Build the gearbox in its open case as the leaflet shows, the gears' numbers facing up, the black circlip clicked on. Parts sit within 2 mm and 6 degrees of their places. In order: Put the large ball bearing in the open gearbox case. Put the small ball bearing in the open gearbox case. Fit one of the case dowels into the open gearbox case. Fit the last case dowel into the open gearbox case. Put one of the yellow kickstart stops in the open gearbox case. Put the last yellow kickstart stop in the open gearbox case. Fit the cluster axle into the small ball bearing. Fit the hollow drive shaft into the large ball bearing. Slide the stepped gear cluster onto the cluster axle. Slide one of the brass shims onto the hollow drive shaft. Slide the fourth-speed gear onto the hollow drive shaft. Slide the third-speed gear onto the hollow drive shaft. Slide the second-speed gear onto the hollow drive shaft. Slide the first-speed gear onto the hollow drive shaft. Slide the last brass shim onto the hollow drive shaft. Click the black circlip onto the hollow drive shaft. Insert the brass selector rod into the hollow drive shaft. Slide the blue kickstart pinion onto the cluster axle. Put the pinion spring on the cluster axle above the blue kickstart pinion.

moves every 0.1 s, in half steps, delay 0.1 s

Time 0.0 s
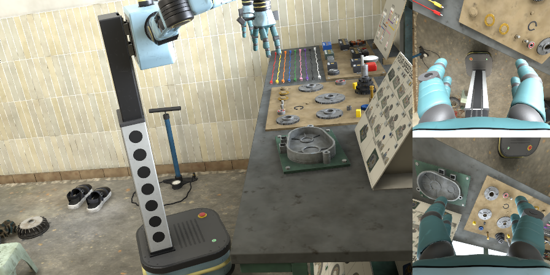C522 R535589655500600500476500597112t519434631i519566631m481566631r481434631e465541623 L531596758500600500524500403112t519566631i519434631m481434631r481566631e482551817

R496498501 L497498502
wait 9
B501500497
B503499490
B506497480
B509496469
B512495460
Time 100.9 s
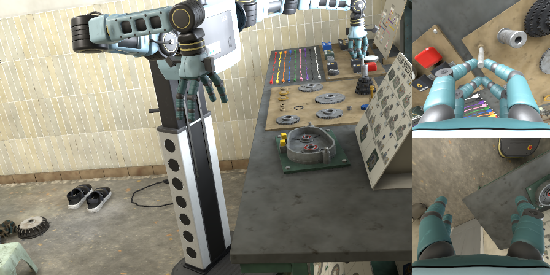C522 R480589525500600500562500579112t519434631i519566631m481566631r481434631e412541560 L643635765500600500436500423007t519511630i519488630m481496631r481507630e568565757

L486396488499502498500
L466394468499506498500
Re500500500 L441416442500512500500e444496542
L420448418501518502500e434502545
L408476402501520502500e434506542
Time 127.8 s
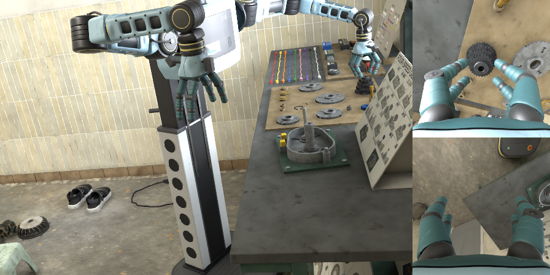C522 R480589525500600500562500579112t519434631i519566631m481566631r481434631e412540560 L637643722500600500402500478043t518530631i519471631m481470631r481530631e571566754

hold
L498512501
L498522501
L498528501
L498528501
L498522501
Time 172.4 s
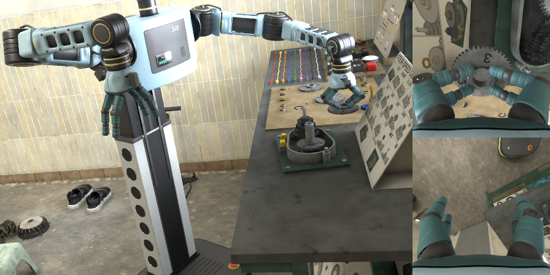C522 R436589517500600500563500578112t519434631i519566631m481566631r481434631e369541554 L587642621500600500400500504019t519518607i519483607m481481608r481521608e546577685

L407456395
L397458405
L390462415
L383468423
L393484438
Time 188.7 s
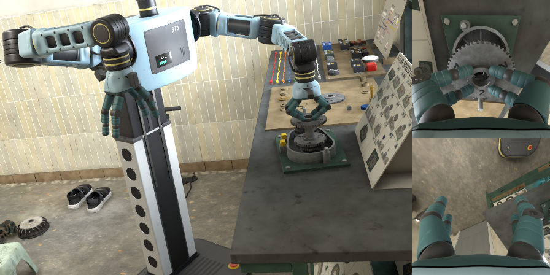C522 R436589517500600500563500578112t519434631i519566631m481566631r481434631e369541554 L555637594500600500400500504021t519519608i519481608m481481608r481519608e541576670

hold
hold
L500496507
hold
L500496507
hold
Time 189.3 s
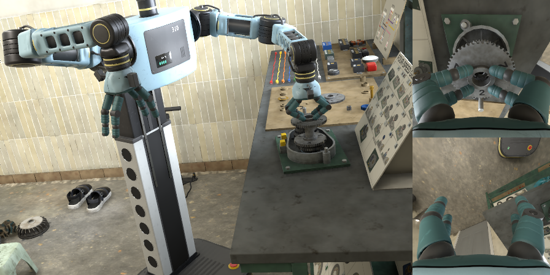C522 R436589517500600500563500578112t519434631i519566631m481566631r481434631e369541554 L555637594500600500400500504021t519519608i519481608m481481608r481519608e542576670

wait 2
L498498504
L498502504
L498504504
L500506503
L500508503
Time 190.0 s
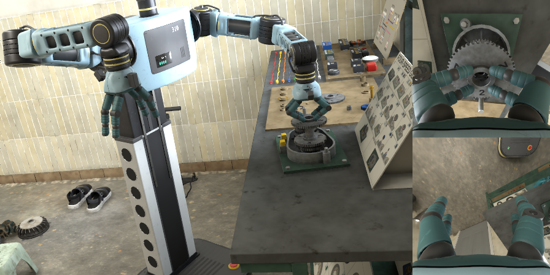C522 R436589517500600500563500578112t519434631i519566631m481566631r481434631e369541554 L555638595500600500400500504021t519519608i519481608m481481608r481519608e541576670

L498508504
L498506504
hold
hold
hold
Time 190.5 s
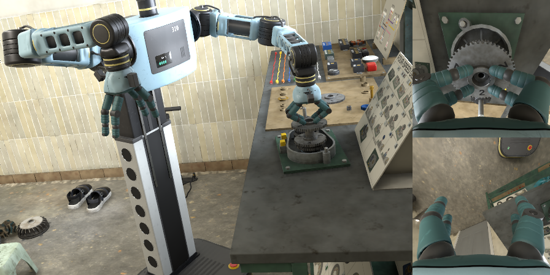C522 R436589517500600500563500578112t519434631i519566631m481566631r481434631e369541554 L555640594500600500400500504021t519519608i519481608m481481608r481519608e541577670

hold
L498506504
L498518504
L498532504
L498538504
L498534504
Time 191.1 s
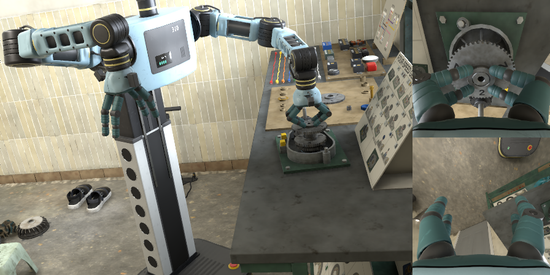C522 R436589517500600500563500578112t519434631i519566631m481566631r481434631e369541554 L555644594500600500400500504021t519519608i519481608m481481608r481519608e540579670

L498528504
hold
L498506504t500490494i500517486
hold
hold
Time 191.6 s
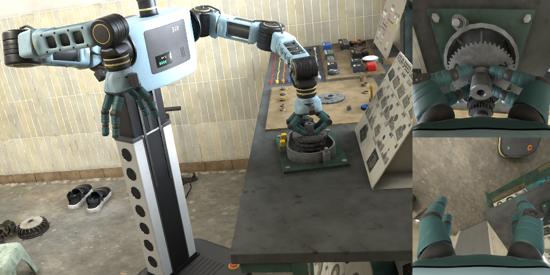C522 R436589517500600500563500578112t519434631i519566631m481566631r481434631e369541554 L555649594500600500400500504021t519519608i519481608m481481608r481519608e540581669

hold
L498498504t500495497i500510493m500508495r500491494
Lt500501500i500500501m500500501r500501500
Lt500502500i500498500m500498500r500502500
Lt500504500i500496500m500496500r500504500
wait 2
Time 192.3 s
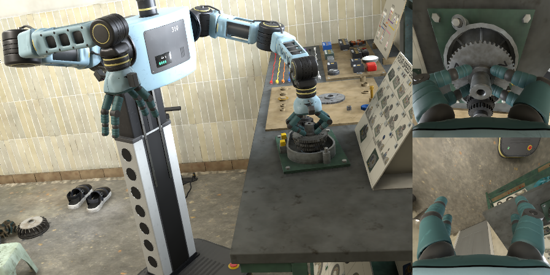C522 R436589517500600500563500578112t519434631i519566631m481566631r481434631e369541554 L555649595500600500400500504027t519522608i519478608m481478608r481521608e540581669

L501500504
Li500499500
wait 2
L500470503
L500440503
L500402503
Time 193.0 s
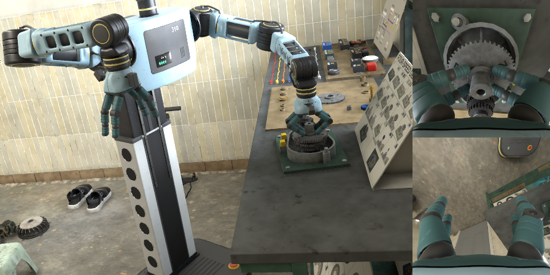C522 R436589517500600500563500578112t519434631i519566631m481566631r481434631e369541554 L555647595500600500400500504030t519523608i519476608m481477608r481523608e540580670

L503382510t500501501m500499501r500501501
L512388539500496500500i500499501
L524414572501492502500t500501501
L537460605501486502500
L544498625501484502500
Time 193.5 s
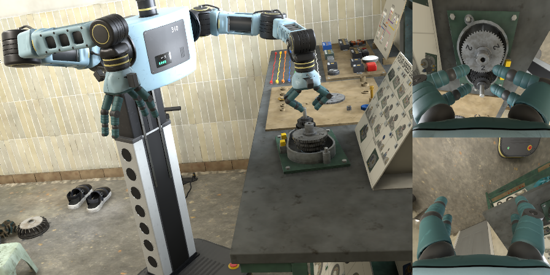C522 R436589517500600500563500578112t519434631i519566631m481566631r481434631e369541554 L558627601500600499400500501032t519524609i519476609m481476609r481524609e546572680

L546524633503484500500
L546536636503484500500
L546540636503484500500
L544540637501484502500
L547540638501484502500
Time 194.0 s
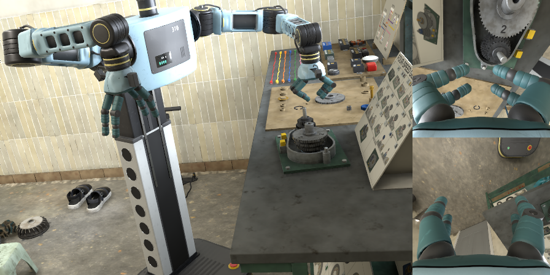C522 R436589517500600500563500578112t519434631i519566631m481566631r481434631e369541554 L567632627501600500401501490032t519524609i519476609m481476609r481524609e548574705

L546540636501484502500
L546540636501484502500
L546540636500484500500
L546540636502482499500
L546538636502482499500
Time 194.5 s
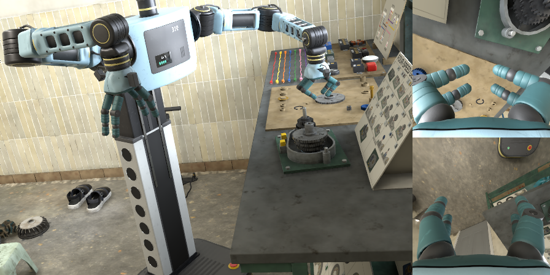C522 R436589518500600500563500578112t519434631i519566631m481566631r481434631e369541554 L577641655500600499402500479032t519524609i519476609m481476609r481524609e543573725

L546538633502484499500
L546538633500484500500
L546538633500484500500
L544538635500484500500
L544538635502484499500
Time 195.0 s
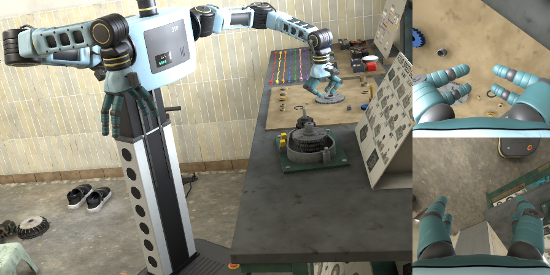C522 R436589518500600500563500578112t519434631i519566631m481566631r481434631e369541554 L587649682500600499406499467032t519524609i519476609m481476609r481524609e537572737

L544538635502484499500
L545538632502484499500
L542538629502484499500
L536532611502486499500
L530524585500490497500
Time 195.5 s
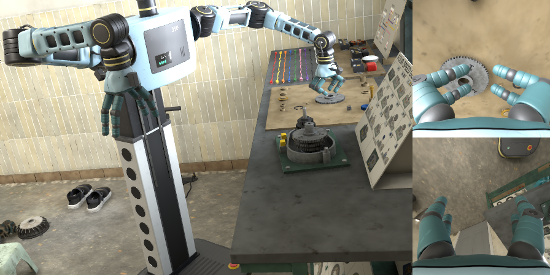C522 R436589518500600500563500578112t519434631i519566631m481566631r481434631e369541554 L596657709499600500410499456032t519524609i519476609m481476609r481524609e534572741

L517512552
L507506525
L500500510
hold
hold
